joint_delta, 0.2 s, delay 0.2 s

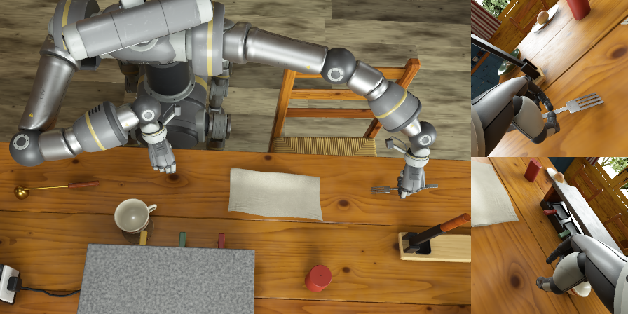R joints 116 16 -84 132 54 -97 87, 510 73 133, -8 -3 -100, 91 40 -9, 16, tips 13 20 104, 13 59 105, 5 37 62, -8 33 55, -18 34 49. L joints -22 105 -9 40 17 50 94, 527 757 42, 0 0 -100, -100 0 0, 0, tips 14 -29 91, 16 -44 92, 5 -38 54, -8 -35 49, -18 -34 44. Torso joints 113. Camera 1043 249 1384, -41 1 -91, -3 100 2

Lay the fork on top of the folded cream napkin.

Rt500500500i499500500m500500500l500500499 L489502506487503519508500t501496498i501505497m500500500r500500500l500500500
